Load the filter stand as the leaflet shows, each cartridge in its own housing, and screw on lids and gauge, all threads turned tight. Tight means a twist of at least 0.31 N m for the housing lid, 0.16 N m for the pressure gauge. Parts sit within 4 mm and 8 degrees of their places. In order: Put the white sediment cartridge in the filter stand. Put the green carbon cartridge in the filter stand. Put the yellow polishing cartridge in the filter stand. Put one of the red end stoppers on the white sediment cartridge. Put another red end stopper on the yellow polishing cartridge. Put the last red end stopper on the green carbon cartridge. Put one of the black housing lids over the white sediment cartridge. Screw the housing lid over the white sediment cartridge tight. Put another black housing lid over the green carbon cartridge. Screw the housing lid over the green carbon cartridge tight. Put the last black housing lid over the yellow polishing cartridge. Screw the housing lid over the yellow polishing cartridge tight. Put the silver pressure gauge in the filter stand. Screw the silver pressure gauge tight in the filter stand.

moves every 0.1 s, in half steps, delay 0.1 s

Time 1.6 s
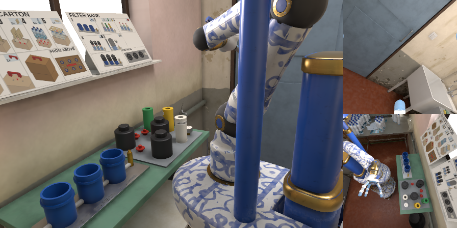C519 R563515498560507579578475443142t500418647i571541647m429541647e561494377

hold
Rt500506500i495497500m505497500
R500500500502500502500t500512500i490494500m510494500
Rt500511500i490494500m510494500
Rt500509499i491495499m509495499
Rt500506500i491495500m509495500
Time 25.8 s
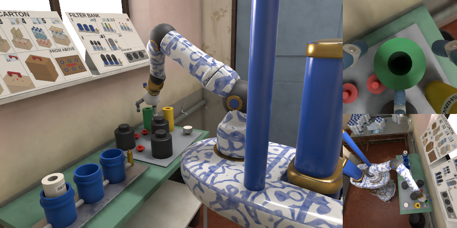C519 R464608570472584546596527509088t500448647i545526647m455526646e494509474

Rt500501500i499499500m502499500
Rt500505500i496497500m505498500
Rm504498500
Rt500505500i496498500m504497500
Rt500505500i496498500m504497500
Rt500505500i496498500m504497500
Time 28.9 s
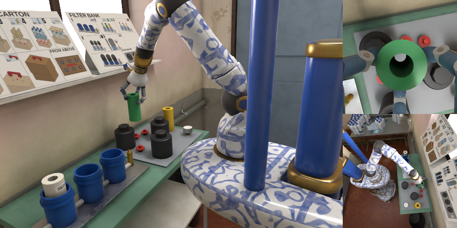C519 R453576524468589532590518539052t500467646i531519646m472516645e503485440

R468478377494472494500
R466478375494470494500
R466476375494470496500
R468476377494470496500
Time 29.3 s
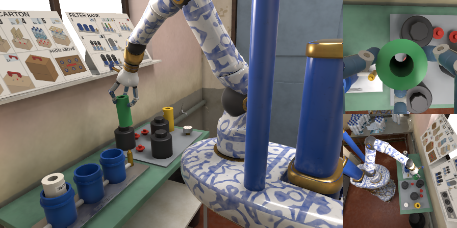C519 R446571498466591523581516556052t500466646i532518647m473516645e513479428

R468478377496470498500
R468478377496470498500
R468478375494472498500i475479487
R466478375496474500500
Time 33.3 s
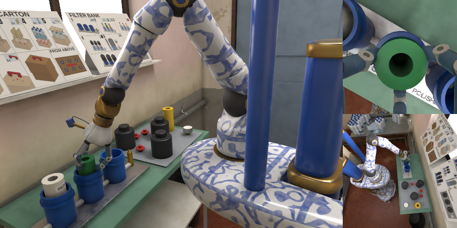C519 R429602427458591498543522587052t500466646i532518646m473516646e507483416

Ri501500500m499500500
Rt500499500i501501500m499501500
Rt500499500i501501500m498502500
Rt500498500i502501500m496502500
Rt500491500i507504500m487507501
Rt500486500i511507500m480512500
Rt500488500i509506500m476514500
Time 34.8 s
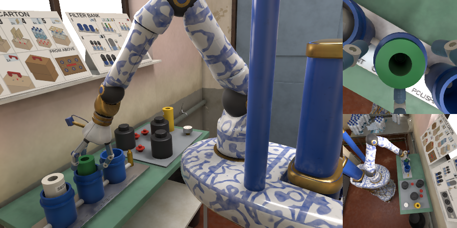C519 R428600427458591498544522587082t500448646i545526647m462522644e507483416

Rm467520498
R502500498m466520497
R498478500m488507499
R506456506504502502500m516491502
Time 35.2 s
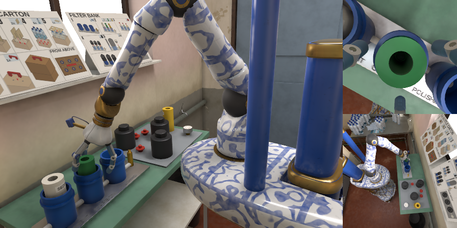C519 R429601427458591498544522587104t500448647i545526647m434538644e507483415

R511448517512506505500m522487503
R519454536520512506500
R529466559526518504500m508495501
R538476577526522502500
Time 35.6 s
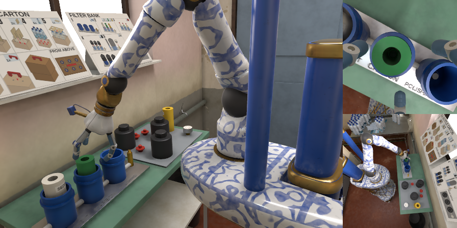C519 R431592431456589507547517587090t500448647i545526647m451528646e516480411

R543484588524526500500m502499500
R545490594518526499500
R544494598512526499500
R546496602506528496500
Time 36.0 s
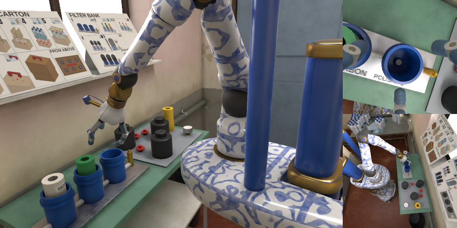C519 R440588450458586528561504579088t500448647i545526647m455526647e520480403

R548498602502528496500
R548498600502528498500
R548498600502530498500
R546498598502530500500
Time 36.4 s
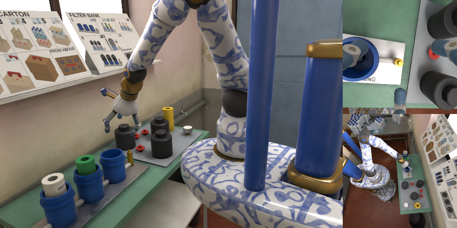C519 R448587469465586536574502568088t500448647i545526647m455526647e518480407

R546498598502530500500
R548498600502530500500
R546498598502530500500
R546498598502530502500
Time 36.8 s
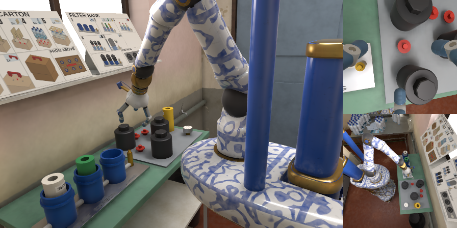C519 R460587493475586544588501548088t500448647i545526647m455526647e512481414

R546498598504530502500
R546498598504530502500
R547498596504528502500
R546498598504526502500
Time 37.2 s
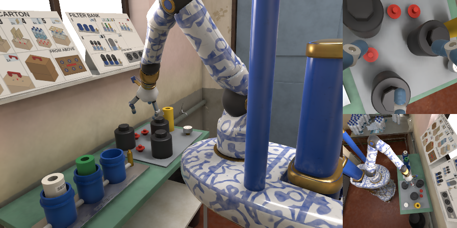C519 R470586514484585550596502527088t500448647i545526647m455526647e505483424

R546498598504526502500
R546498598504524504500
R546498598504522506500
R549502596499518512500
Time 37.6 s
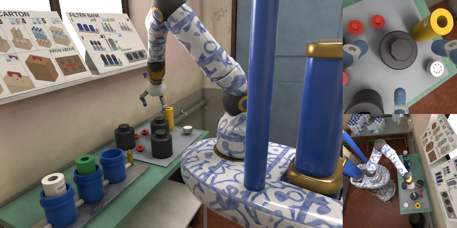C519 R480586536492584554600504508088t500448647i545526647m455526647e499487436

R547506594495512518500
R543508586492508523500
R538512573492504525500
R526518550494502520500
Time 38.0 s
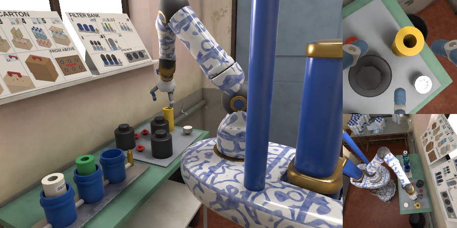C519 R490588556488585551599516496088t500448647i545526647m455526647e505488457

R512524527497500514500
R501520508
R502508502
hold
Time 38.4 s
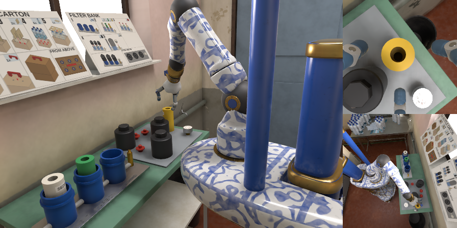C519 R493592563480585549596526495088t500448647i545526647m455526647e513489468

hold
R496516502
R494534506
R493544509
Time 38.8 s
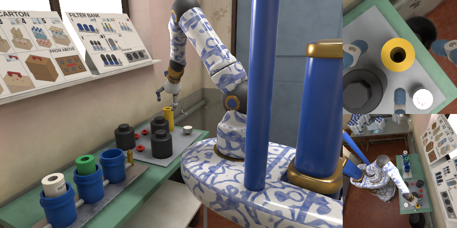C519 R493594563480585549596526495088t500448647i545526647m455526647e513489469

R495544510
R495540508
R496536506
R498526504
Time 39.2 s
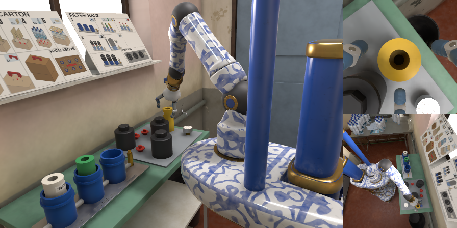C519 R492603565480585549596526495088t500448647i545526647m455526647e513494476

R498518504
hold
hold
hold
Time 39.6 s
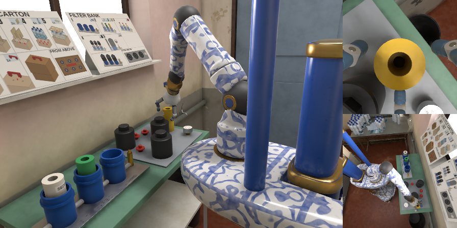C519 R491607566480585549596526495088t500448647i545526647m455526647e514496479

hold
R500500500t500505500i496498500m504497500
hold
Rt500505500i496498500m504497500
Rt500505500i496498500m504498500
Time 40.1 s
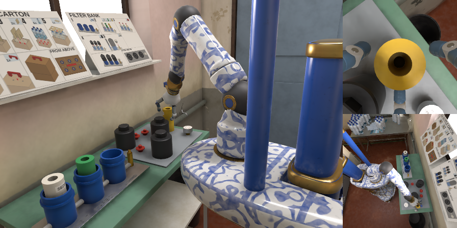C519 R491607566480585549596526495080t500452647i542524647m458524647e515496479

Rt500505500i496498500m504498500
Rt500505500i496498500m504498500
Rt500505500i496498500m504498500
Rt500505500i496497500m504498500
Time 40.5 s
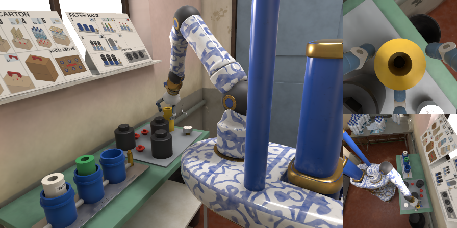C519 R491607566480585549596526495070t500458647i538522647m463522647e515496479

Rt500505500i495497500m504498500
Rt500505500i495497500m504497500
Rt500501500i495497500m505497500
Rt500499500i495497500m505497500
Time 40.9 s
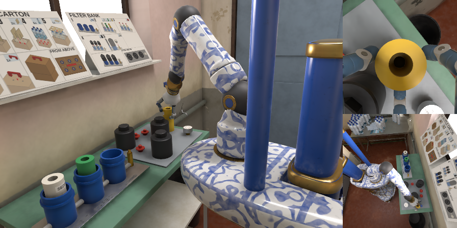C519 R491607566480585549596526495059t500463647i533519647m467519647e515496479

Rt500505499i494497499m506497499
Rt500515496i484491495m515492495
Rt500523492i475486489m525486489
Rt500523492i472484487m527485488
R500492500
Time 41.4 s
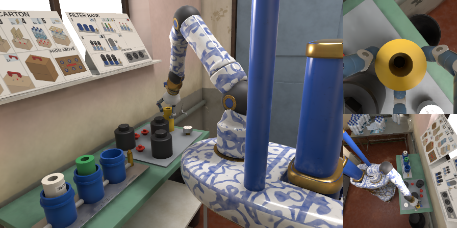C519 R491607566480585549596526495056t500465646i531518647m469518647e515496479

R500480500i474483487
R498462500500498500500i474482487
R498444498500496500500i474481487m524487489
R497426492500494498500
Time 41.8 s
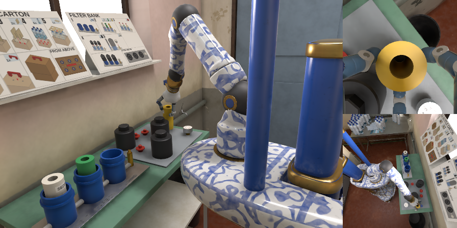C519 R491603566479585548596526495052t500466646i530519646m471516646e513494476

R493414483498490496500
R487410467496488496500
R480412450496486496500
R471424435496482494500i475480487m524488489
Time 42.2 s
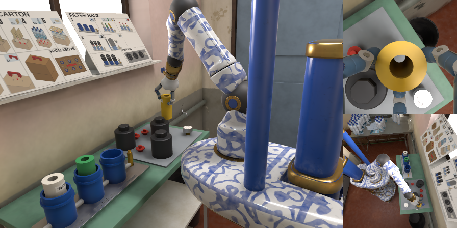C519 R490586562478586546597524502052t500466646i530519646m471516646e512488465

R464438423494480494500
R459454412494478494500
R457470406494478494500
R458482402494476494500
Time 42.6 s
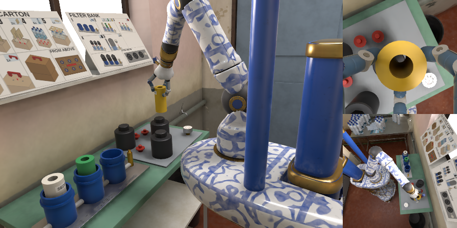C519 R482573546475588540597520515052t500466646i531518646m472517646e517480450

R456490402494476496500
R456494402494474496500
R456496402494474496500
R454496400494474496500
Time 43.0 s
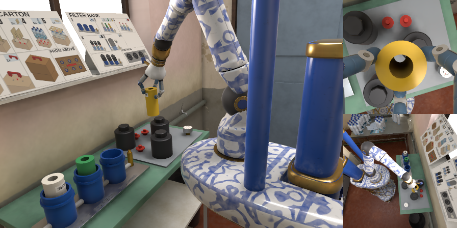C519 R473570525472590533593517532052t500466646i531518646m472517646e524475440

R454496400494474498500
R456496400496474498500
R456496400496474498500
R456496400496474498500
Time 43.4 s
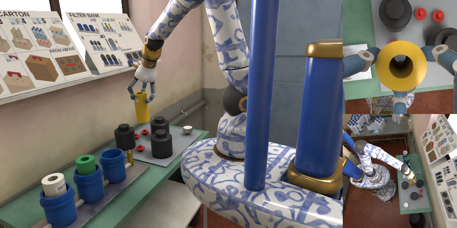C519 R464569503469592525586516548052t500466646i531518646m472517646e531472435

R456496402494476500500i475480487m522487490
R456498402496476500500
R456498400496478502500
R458500402496480502500
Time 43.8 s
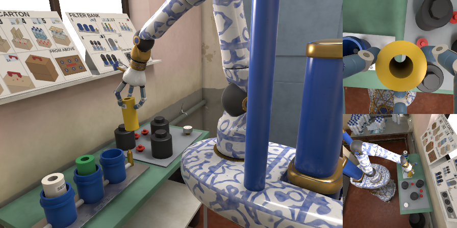C519 R454569482467593517576516563052t500466646i531517646m472517646e536471433

R459502404498482502500
R461508413498486502500
R468512425498488500500
R476520446498492500500
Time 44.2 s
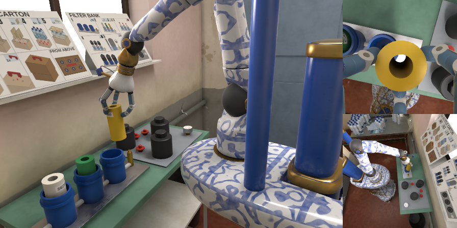C519 R446570461464593511567518572052t500466646i531517646m472517646e535471430

R488528471
R497524490498498502500
R500510498
hold
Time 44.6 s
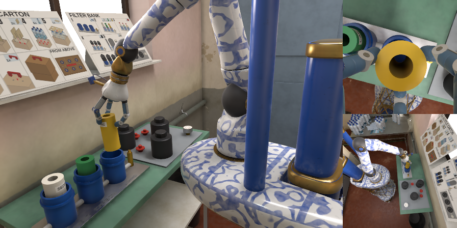C519 R442575454464593509565518574052t500466646i531517646m472517646e530472428

hold
Ri475480487m521487491
R500506500502500502500
R498520498503500508500
